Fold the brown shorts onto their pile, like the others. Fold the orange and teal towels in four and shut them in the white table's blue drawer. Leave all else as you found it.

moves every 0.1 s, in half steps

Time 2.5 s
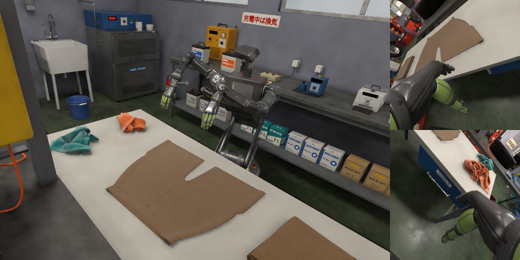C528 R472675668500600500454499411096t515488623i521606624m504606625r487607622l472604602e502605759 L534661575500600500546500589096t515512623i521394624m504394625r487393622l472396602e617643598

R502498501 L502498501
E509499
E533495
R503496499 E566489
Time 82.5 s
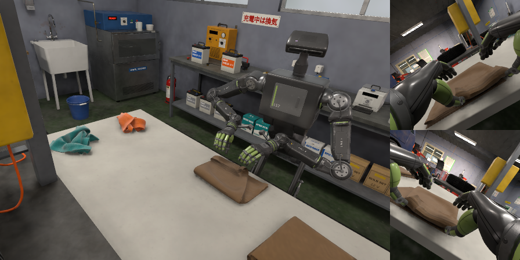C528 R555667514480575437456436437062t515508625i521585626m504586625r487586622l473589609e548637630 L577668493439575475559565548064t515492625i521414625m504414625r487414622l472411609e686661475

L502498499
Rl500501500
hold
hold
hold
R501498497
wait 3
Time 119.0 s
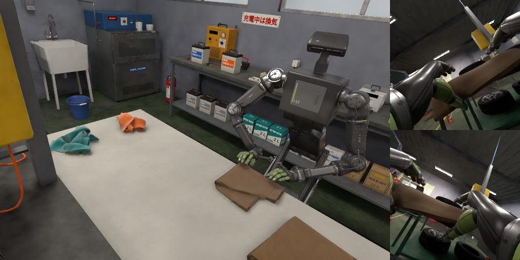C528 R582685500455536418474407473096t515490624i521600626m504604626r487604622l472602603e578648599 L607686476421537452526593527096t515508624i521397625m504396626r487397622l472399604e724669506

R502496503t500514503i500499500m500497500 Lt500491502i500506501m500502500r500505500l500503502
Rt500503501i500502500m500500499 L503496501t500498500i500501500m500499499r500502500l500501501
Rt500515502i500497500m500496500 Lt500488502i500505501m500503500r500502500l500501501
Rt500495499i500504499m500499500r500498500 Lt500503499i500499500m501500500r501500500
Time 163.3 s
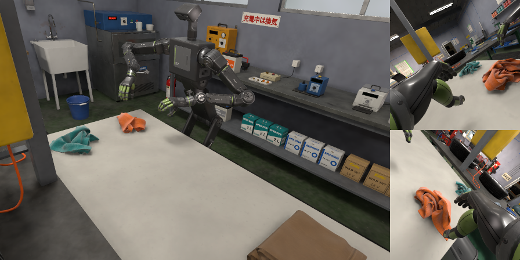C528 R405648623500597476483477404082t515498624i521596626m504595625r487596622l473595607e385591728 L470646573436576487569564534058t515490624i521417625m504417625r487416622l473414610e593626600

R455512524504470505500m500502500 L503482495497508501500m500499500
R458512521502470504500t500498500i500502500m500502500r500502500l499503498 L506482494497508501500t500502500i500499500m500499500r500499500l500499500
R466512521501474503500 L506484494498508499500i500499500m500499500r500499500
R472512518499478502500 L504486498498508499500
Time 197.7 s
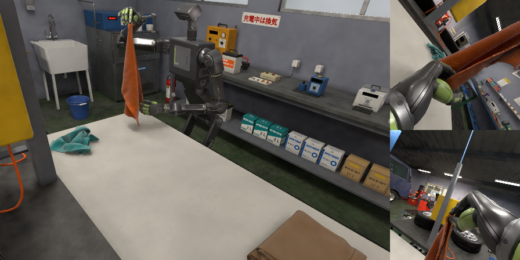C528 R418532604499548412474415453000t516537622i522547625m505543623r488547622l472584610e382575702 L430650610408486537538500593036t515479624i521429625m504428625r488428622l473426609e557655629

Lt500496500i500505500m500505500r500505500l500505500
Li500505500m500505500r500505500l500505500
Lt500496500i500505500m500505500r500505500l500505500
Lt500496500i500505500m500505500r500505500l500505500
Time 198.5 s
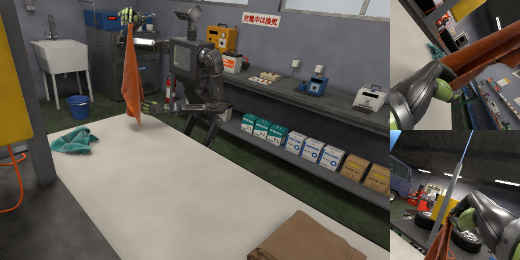C528 R418532604499548412474415453000t516537622i522547625m505543623r488547622l472584610e382575702 L430650610408486537538500593014t516470624i521441626m504441625r487440622l472439609e557655629

Lt499496500i500506500m500505500r500506500l500505500
Lt499495500i500506500m500505500r500506500l500505500
Lt500495500i500506500m500505500r500506500l500505500
Lt500495500i500506499m500506500r500506500l500505500
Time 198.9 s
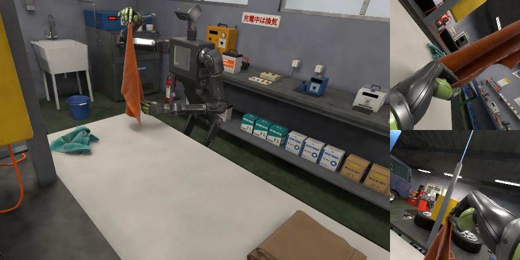C528 R418532604499548412474415453000t516537622i522547625m505543623r488547622l472584610e382575702 L430650610408486537538500593003t515465625i521448626m504447626r487448622l472445609e557655629

Lt500495500i500506499m500506500r500506500l500505500
Lt500493499m500506499l500505500
Lt501488497i499507498m500504498
Lt503470488i498516493m501509495
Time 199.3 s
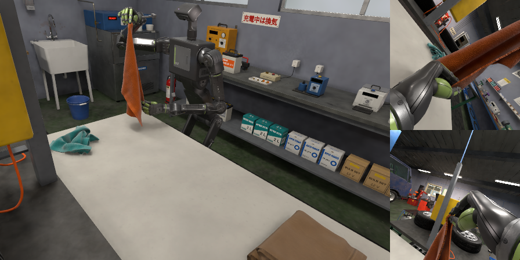C528 R418532604499548412474415453000t516537622i522547625m505543623r488547622l472584610e382575702 L430650610408486537538500593001t515465625i521450626m503450626r487453622l472451609e557655629

Lt506456476i497524487m502513492
Lt507453472i497527485m502515491
hold
Lm503514492
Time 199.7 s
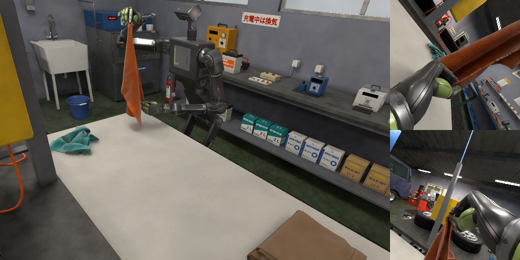C528 R418532604499548412474415453000t516537622i522547625m505543623r488547622l472584610e382575702 L430650610408486537538500593000t515463625i521450625m503450626r487453622l472451609e557655629

hold
hold
hold
hold
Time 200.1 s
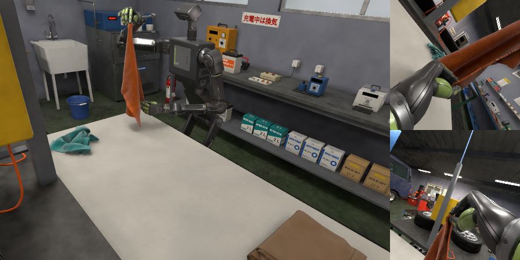C528 R418532604499548412474415453000t516537622i522547625m505543623r488547622l472584610e382575702 L430650610408486537538500593000t515463625i521450626m504450626r487453622l472451609e557655629

hold
hold
hold
hold
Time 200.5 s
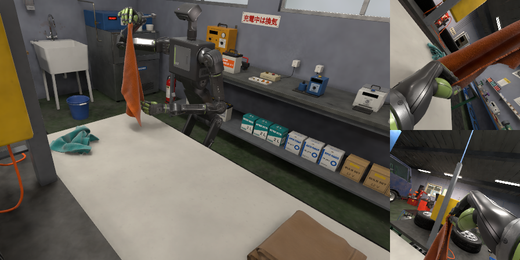C528 R418532604499548412474415453000t516537622i522547625m505543623r488547622l472584610e382575702 L430650610408486537538500593000t515463625i521450626m504450626r487453622l472451609e557655629

hold
hold
hold
hold
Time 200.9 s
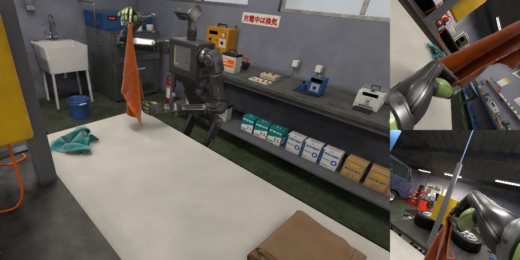C528 R418532604499548412474415453000t516537622i522547625m505543623r488547622l472584610e382575702 L430650610408486537538500593000t515463625i521450626m504450626r487453622l472451609e557655629

hold
hold
hold
hold
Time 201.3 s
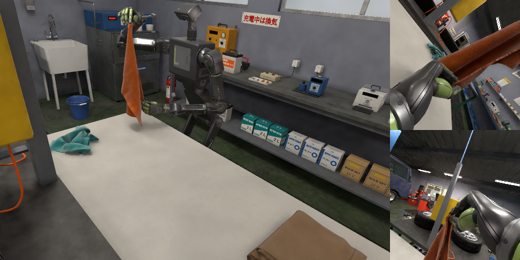C528 R418532604499548412474415453000t516537622i522547625m505543623r488547622l472584610e382575702 L430650610408486537538500593000t515463625i521450626m504450626r487453622l472451609e557655629

hold
hold
hold
hold
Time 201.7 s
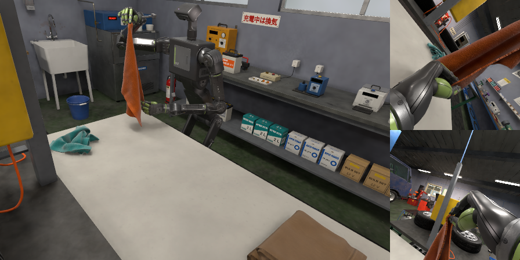C528 R418532604499548412474415453000t516537622i522547625m505543623r488547622l472584610e382575702 L430650610408486537538500593000t515463625i521450626m504450626r487453622l472451609e557655629

hold
hold
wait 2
R503498502 L504498498
R499498506 L511494490497500498500
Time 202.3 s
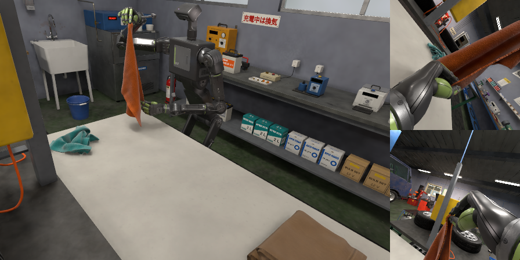C528 R418532604499548412474415453000t516537622i522547625m505543623r488547622l472584610e382575702 L431649610408487537538500593000t515463625i521450626m504450626r487453622l472451609e557654629

R495498511501500498500 L520490479494502494500
R492500516504502498500 L529486469489502491500
R488502519505502496500 L536482461487504490500
R487504520505502496500 L542478455487504487500
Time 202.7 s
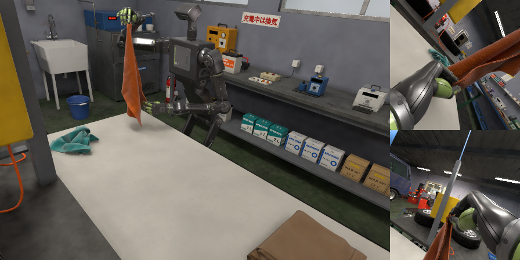C528 R415533607500551414471417451000t516537622i522547625m505543623r488547622l472584610e382575706 L437647602408497540540505592000t515463625i521450626m504450626r487453622l472451609e563653625

R485508521507502497500 L544474452485504486500
R485508521507502497500 L544472452483504485500
R485508521506504494500 L541472453483504485500
R487510520506504494500 L540472454483504485500
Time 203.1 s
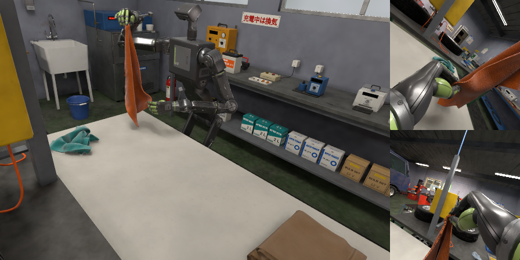C528 R411535612500555416467421448000t516537622i522547625m505543623r488547622l472584610e382576712 L446642592410513542544511589000t515462625i521450626m504450626r487453622l472451609e571648616

R487512520507502497500 L541468453483504485500
R486514519507502497500 L540466454483504485500
R487514518506504494500 L539466456482502487500
R488518519506504494500 L541464457482502487500
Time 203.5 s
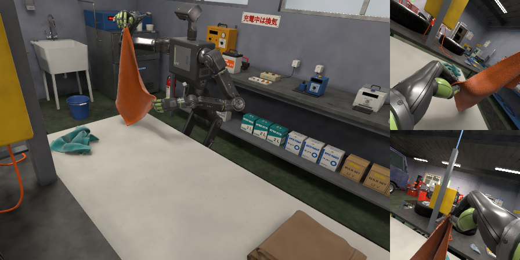C528 R408539616500559419463425446000t516537622i522547625m505543623r488547622l472584610e382577718 L455636581414528542547517586000t516462625i522450626m504450626r487453622l472451609e579640604

R488520519506504494500 L541462457482502487500
R487522518506504494500 L538460458482502487500
R488522516508502495500 L537460460482502487500
R492524514508502495500 L536458461482502487500
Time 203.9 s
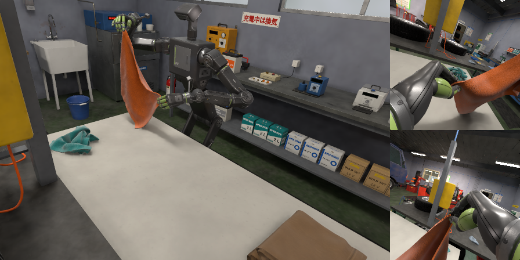C528 R405545619501563422459429443000t516537622i522548625m505543623r488547622l472584610e383578723 L464628571418543538551523583000t516462624i522450626m504450626r487453622l472451609e588626593

R493526512506504494500 L536456461482502487500
R494526513505504496500 L535454463480500487500
R494528513506504494500 L534454465479500489500
R494530513506504494500 L533452466481500488500
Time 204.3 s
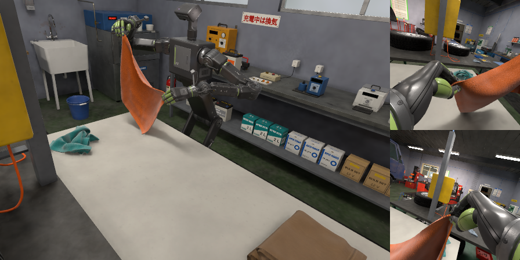C528 R403551621501566425454433441000t516537622i522548625m505543623r488547622l472584610e384580728 L472619562423556531554530579000t516462625i522449626m504450626r487453622l472451609e595608585

R494532510506504494500e505504522 L530450467481498488500
R494534510506504494500 L529446469479498489500
R496536510506502494500 L529446469479500489500
R500538507506502494500 L528444470481500488500
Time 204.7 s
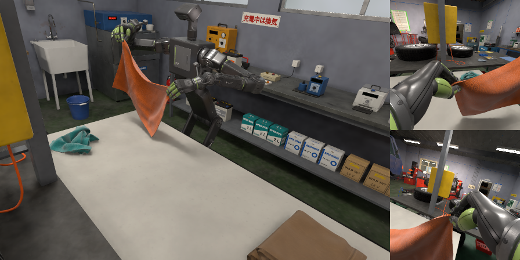C528 R402560623502569428450438439000t516537622i522548625m505543623r488547622l472584610e385582732 L478608554429567521556537574000t516462624i522450626m504450626r487453622l472451609e598598584

R501538506506504494500 L525444471481498488500
R502540504507504493500 L524444473479496489500
R503542502507504493500 L524442473478496491500
R507544500504504493500 L522438476479496492500
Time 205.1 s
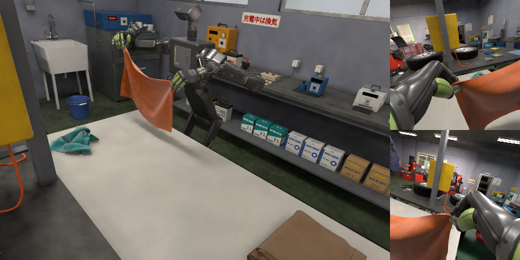C528 R402569623504572431445444438000t516537622i522548625m505543623r488547622l472584610e386584734 L484596547434575509558543569000t516462624i522449626m504451626r487453622l472451609e598597583

R508542498504504493500 L521438478480496490500
R507540497506504494500 L519442481480496490500
R508538498506504494500 L515448483481498493500e496478488
R508532498 L511456486484498495500
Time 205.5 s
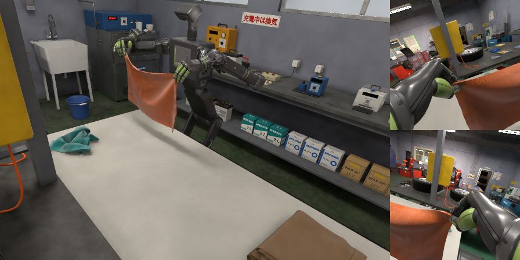C528 R404579622506574433441449438000t516537622i522548625m505543623r488547622l472584610e386588733 L488585542439579496560549564000t516462624i522449626m504451626r487453622l472451609e597593580

R506524499502502497500 L510466492489498495500
R504512500 L507478497
hold
hold
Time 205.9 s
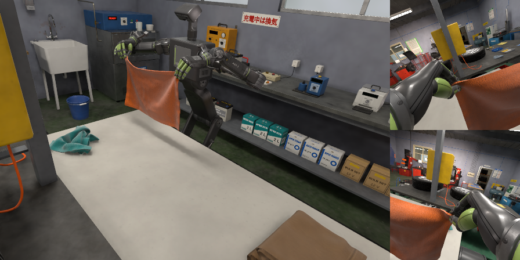C528 R405581621506575434440450438000t516537622i522548625m505543623r488547622l472584610e386590733 L489582541440580493560550562000t516462624i522449626m504451626r487453622l472451609e596591579

hold
hold
L500498504
hold
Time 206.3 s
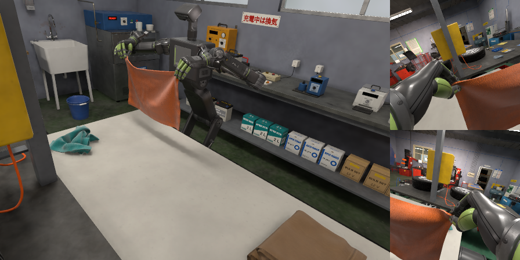C528 R405581621506575434440450438000t516537622i522548625m505543623r488547622l472584610e386590733 L489582541440580493560550562000t516462624i522449626m504451626r487453622l472451609e596591579

L500496504
hold
hold
hold
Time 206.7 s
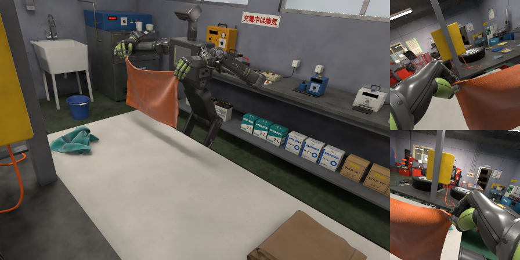C528 R405581621506575434440450438000t516537622i522548625m505543623r488547622l472584610e386590733 L488582541440580493560550562000t516462624i522449626m504451626r487453622l472451609e596591579

E504500
E522498
E548495
E567492
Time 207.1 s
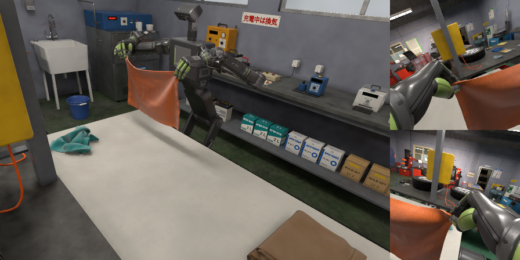C528 R405581621506575434440450438000t516537622i522548625m505543623r488547622l472584610e386590733 L488582541440580493560550562000t516462624i522449626m504451626r487453622l472451609e596591579

E565492
L502498504 E544495
hold
hold
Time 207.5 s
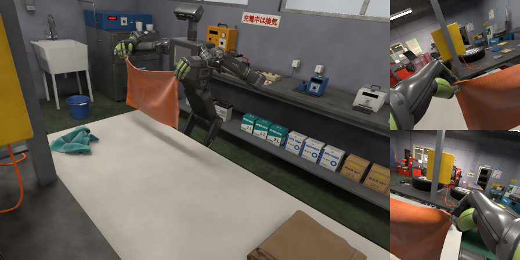C528 R405581621506575434440450438000t516537622i522548625m505543623r488547622l472584610e386590733 L489582541440580493560550562000t516462624i522449626m504451626r487453622l472451609e596591579

hold
hold
hold
hold
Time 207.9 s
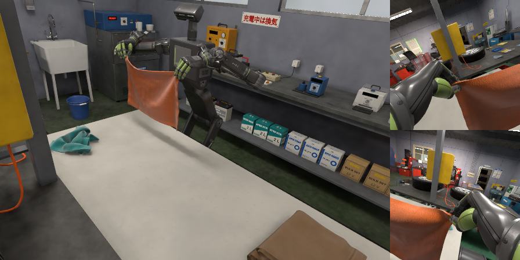C528 R405581621506575434440450438000t516537622i522548625m505543623r488547622l472584610e386590733 L489582541440580493560550562000t516462624i522449626m504451626r487453622l472451609e596591579

hold
hold
hold
hold
hold
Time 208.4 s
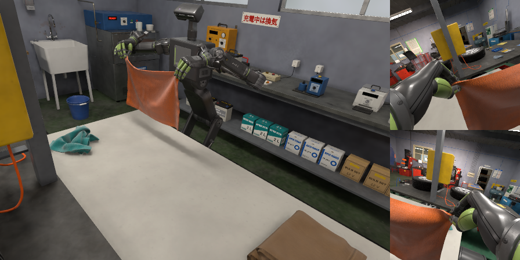C528 R405581621506575434440450438000t516537622i522548625m505543623r488547622l472584610e386590733 L489582541440580493560550562000t516462624i522449626m504451626r487453622l472451609e596591579

hold
hold
hold
hold
hold
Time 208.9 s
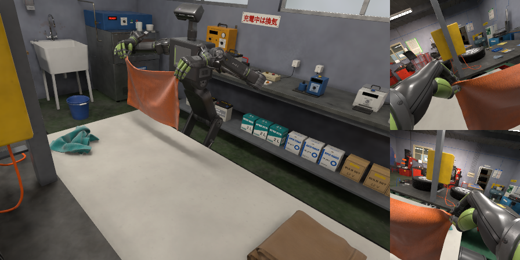C528 R405581621506575434440450438000t516537622i522548625m505543623r488547622l472584610e386590733 L489582541440580493560550562000t516462624i522449626m504451626r487453622l472451609e596591579

hold
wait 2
R493498514503500497500e504486517 L495498512503500497500
R486500524506500495500 L490500522506500495500
R481502537508500494500 L484502531508502494500
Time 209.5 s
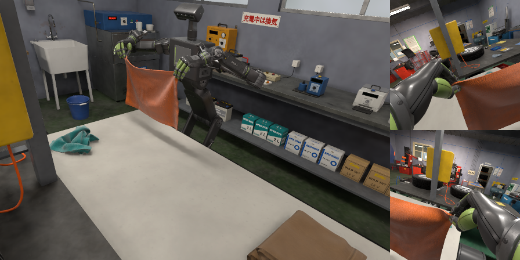C528 R403582625508577436439453436000t516537622i522548625m505543623r488547622l472584610e387587736 L487582544442582496561547564000t516462624i522449626m504451626r487453622l472451609e596589578

R478506542509500492500 L481506537510502494500
R475510545511500491500 L479510541512502493500
R476514546511500488500 L479514541515502493500
R478518545511500488500 L481518539515502493500
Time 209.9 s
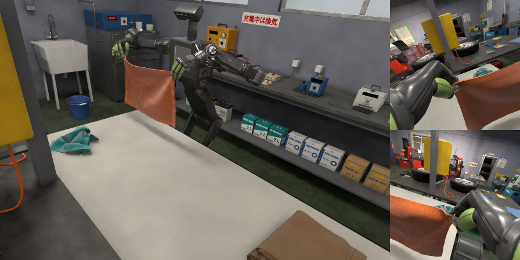C528 R398585634514580442436463433000t516537622i522548625m505543623r488547622l472584610e392583748 L482585553447584505564537567000t516462624i522449626m504451626r487453622l472451609e594585575

R481520542512500490500 L484520537514502491500
R482522538512500490500 L486522536514502491500
R484524537514500488500 L486526533515502493500
R487530537514500488500 L489530533516502492500
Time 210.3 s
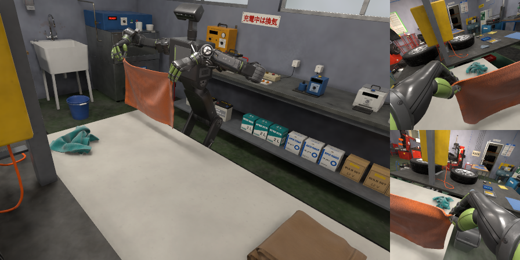C528 R394590643521584450433475430000t517537622i522548625m505543623r488547622l472584610e397580756 L479591560452587515567525570000t516462624i522449626m504451626r487453622l472451609e592580572

R490534535513500487500 L490534532515500490500
R492538525511500488500 L492538525514500491500
R492540512509500492500 L492538512510500494500
R485540492506500495500 L485536492506500495500
